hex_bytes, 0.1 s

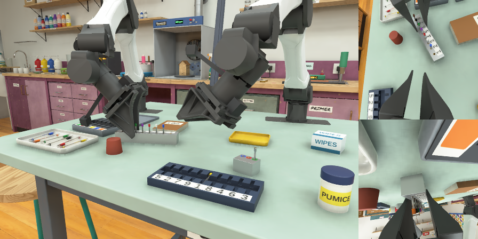R -121 182 639, 69 71 -13, 18 1 98, 30. L 10 121 558, -60 78 19, 65 34 68, 21. Camera 205, 0 23 97, 100 1 0

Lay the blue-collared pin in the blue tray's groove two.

800800800800800800BCA86784E8887AE89D6A0B99
